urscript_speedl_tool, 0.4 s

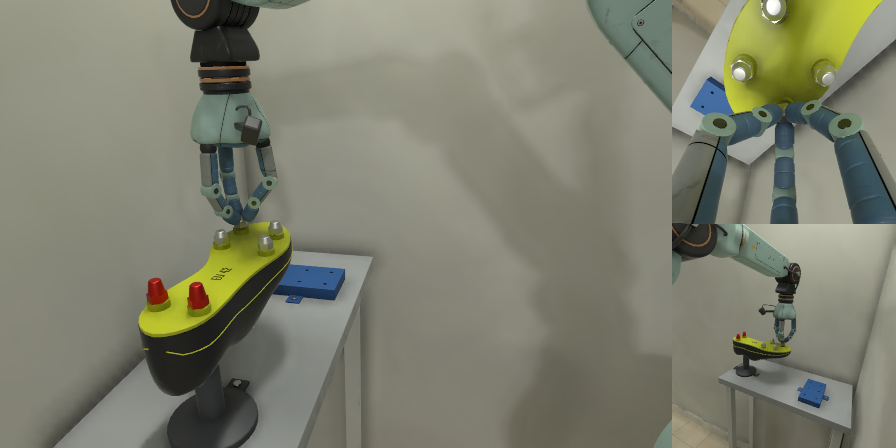R -131 179 546, 0 100 1, -100 0 5, 6, tips 0 -11 146, 10 4 147, -9 6 146. Base. Camera 368, -1 34 94, 100 3 0

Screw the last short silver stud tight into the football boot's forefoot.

speedl(in_tool([0.001, 0.001, -0.001, 0.00, 0.01, 2.24]), a=5)
rq_move(255)
set_thumb([0.000, 0.000, 0.000])
set_index([0.000, 0.000, 0.000])
set_middle([0.000, 0.000, 0.000])
set_base([0.000, 0.000, 0.000])
